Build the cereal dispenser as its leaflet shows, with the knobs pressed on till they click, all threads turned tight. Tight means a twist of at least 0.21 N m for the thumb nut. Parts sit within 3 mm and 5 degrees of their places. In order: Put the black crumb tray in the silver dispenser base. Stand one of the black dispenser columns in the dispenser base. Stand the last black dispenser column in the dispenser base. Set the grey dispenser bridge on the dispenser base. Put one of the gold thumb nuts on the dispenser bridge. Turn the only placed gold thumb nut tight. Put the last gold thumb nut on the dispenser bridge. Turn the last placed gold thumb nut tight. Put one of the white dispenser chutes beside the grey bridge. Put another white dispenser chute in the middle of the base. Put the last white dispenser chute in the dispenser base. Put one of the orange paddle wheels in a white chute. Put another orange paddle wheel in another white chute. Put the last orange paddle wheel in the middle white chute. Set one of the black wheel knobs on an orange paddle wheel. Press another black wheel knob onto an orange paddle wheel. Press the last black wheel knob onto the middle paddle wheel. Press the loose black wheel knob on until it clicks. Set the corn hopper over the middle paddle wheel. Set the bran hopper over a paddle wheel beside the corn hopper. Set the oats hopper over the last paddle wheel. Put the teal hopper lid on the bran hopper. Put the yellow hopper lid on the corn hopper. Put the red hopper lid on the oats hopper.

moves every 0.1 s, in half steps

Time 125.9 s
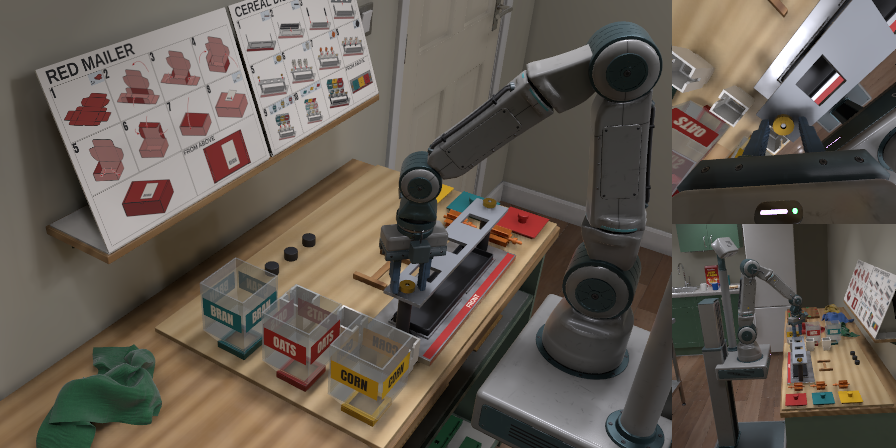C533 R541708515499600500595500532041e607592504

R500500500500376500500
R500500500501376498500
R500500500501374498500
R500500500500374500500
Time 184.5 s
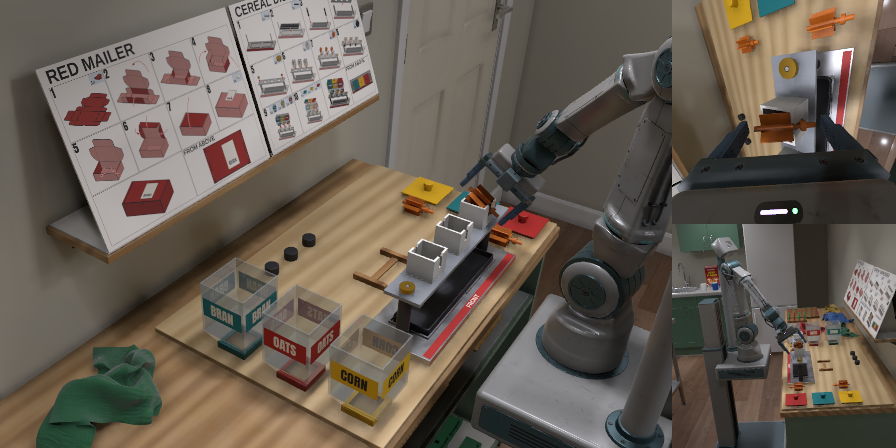C533 R585698578455585529570553453103e632592497

hold
R500500500500500500477
hold
R503502500
hold
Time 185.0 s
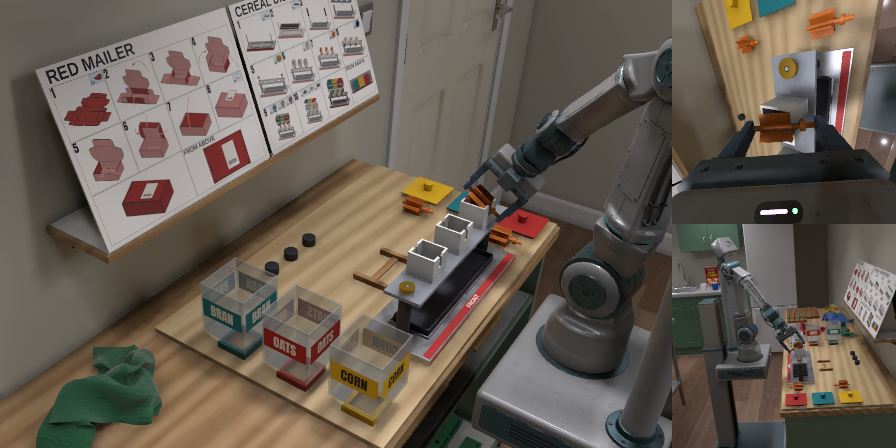C533 R585698578455585529570553453085e632592497

R500500500
R500500500500500500494
hold
hold
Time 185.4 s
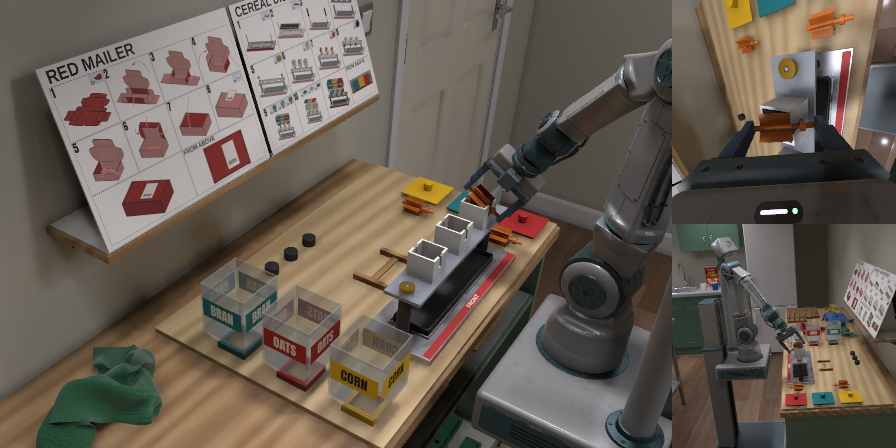C533 R585698578455585529570553453085e633592497

hold
R499490502500500497500
R497480500497500495500
R497476500489500485500
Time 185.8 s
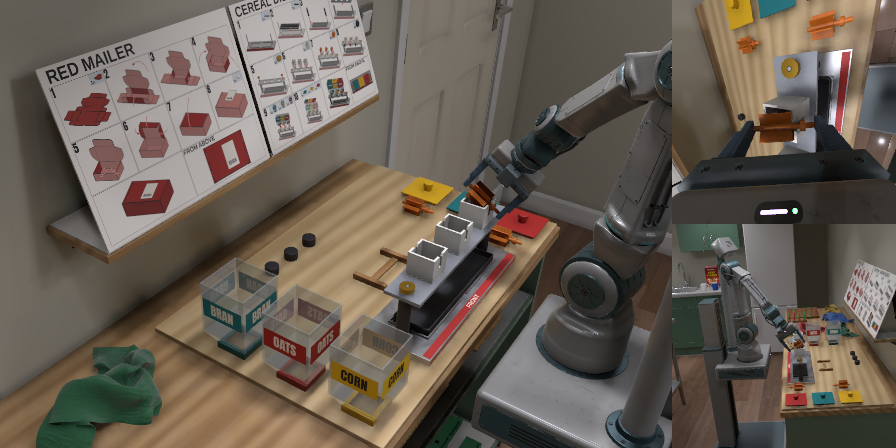C533 R585696578457586527572551452085e633592495

R500482500483500474500
R502486501479500466500
R503484500478500465500
R501482498478500465500
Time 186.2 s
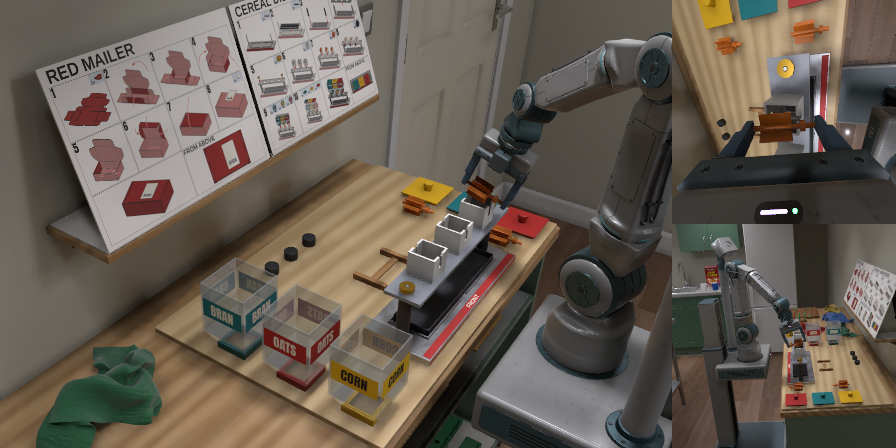C533 R585692578478596514580526447085e627592498

R501482498478502467500
R501484498479502469500
R501486498482500471500
R500490500487500481500
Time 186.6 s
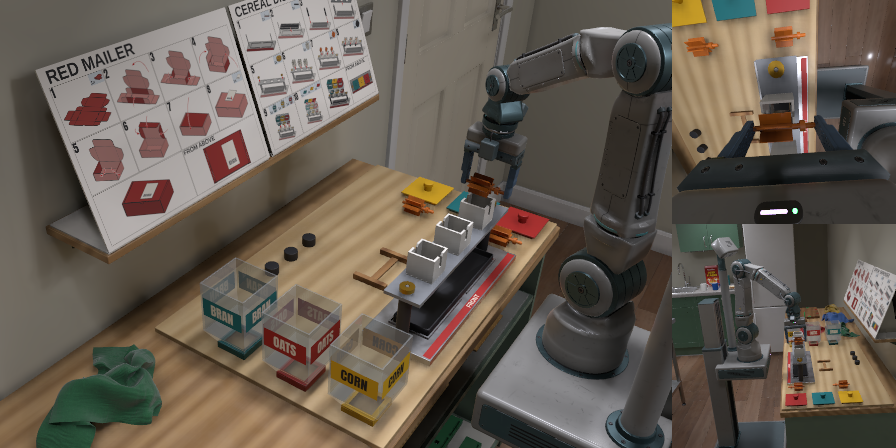C533 R585689578499600501583502445085e620591505

R500496500
hold
hold
hold
hold
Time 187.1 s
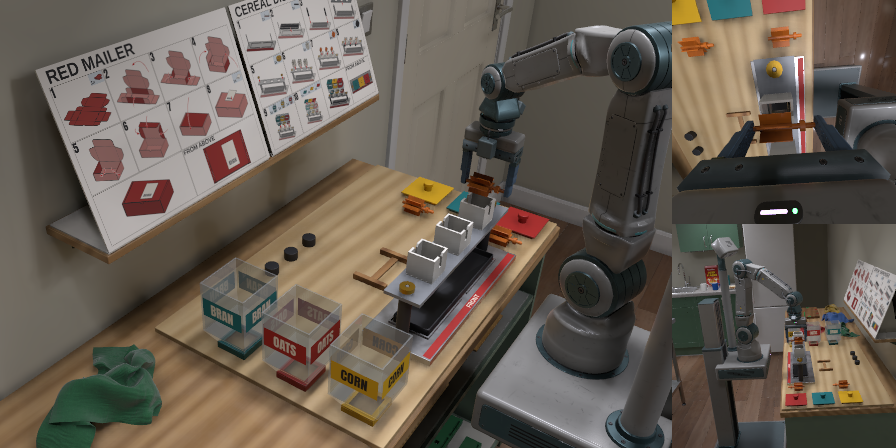C533 R585689578500600499583500444085e619592506

R500518500499498502500
R500536500497498503500
R499548502
R500544500
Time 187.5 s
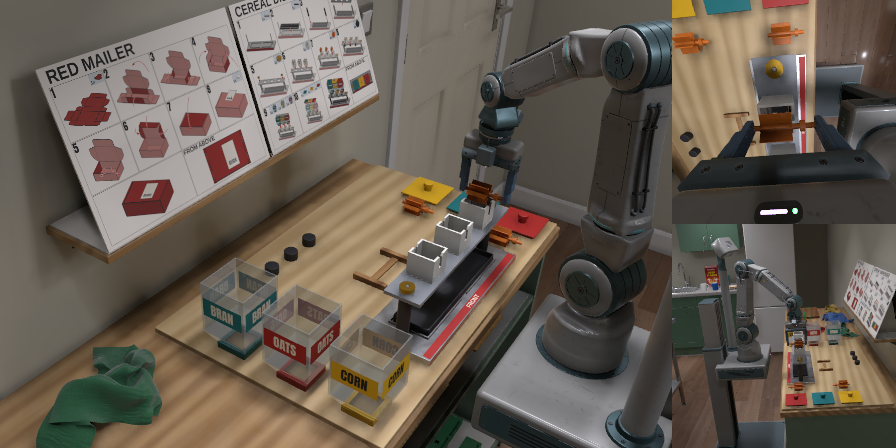C533 R585695578499600498583500445085e617592509

R500538500
R500532500
R500520500
hold
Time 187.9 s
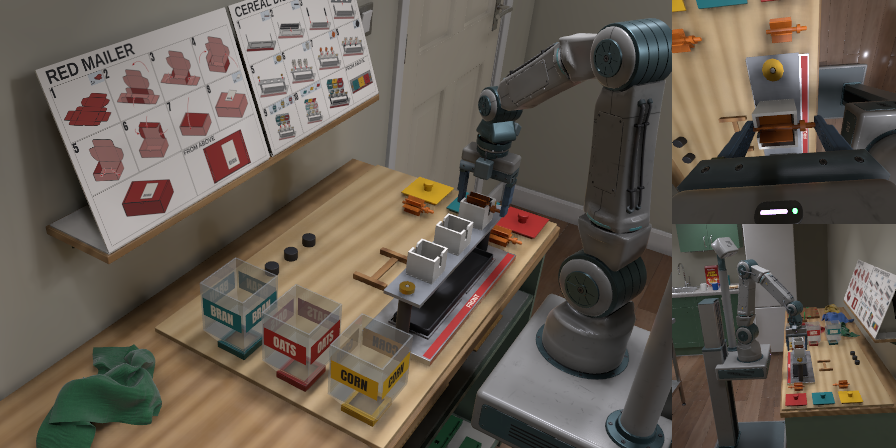C533 R585701578499600498583500445085e614592512

hold
hold
hold
R500508500
R500516500
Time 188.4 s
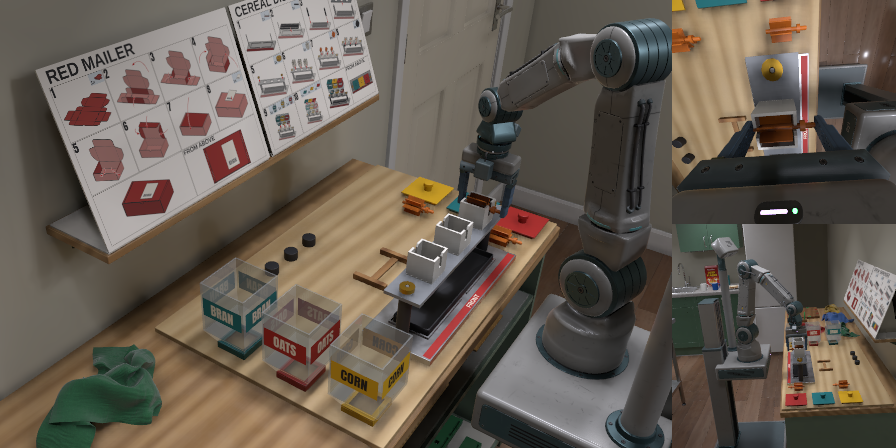C533 R585702578498600498583500445085e614592512

R500520500
R500516500
hold
R500504500
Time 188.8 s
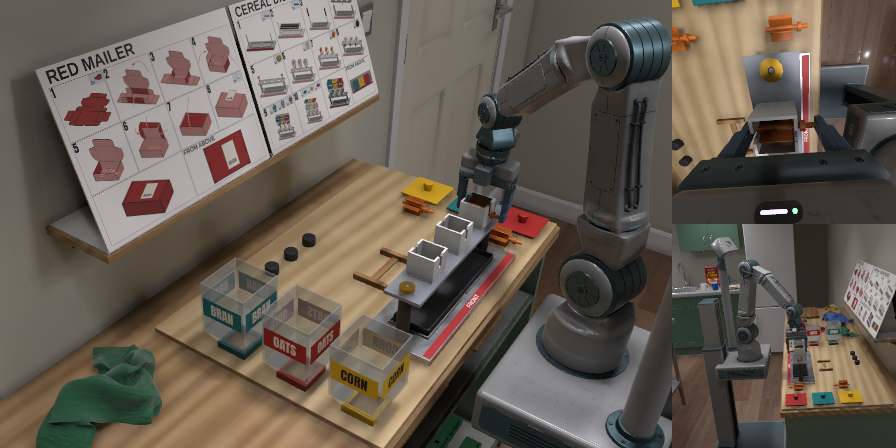C533 R585705578498600499583501445085e613593513

hold
hold
R500500500500500500500
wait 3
R500500500500500500511
hold
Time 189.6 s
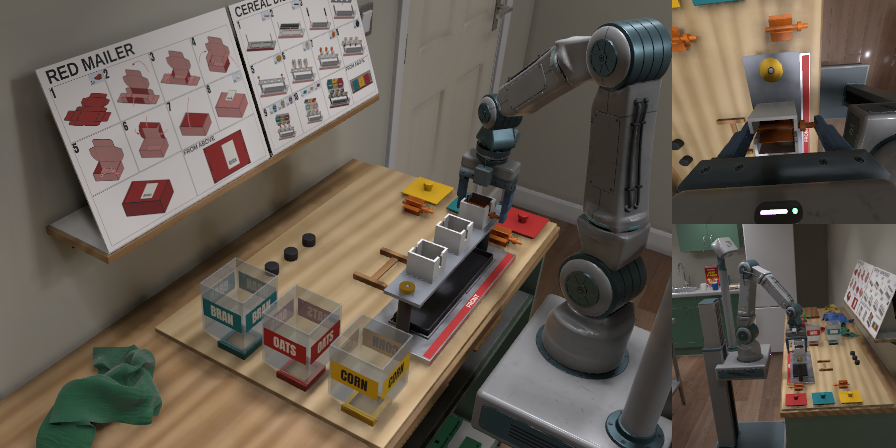C533 R585705578498600499583501445096e613593513

hold
hold
R500492500
R500472500498500499500
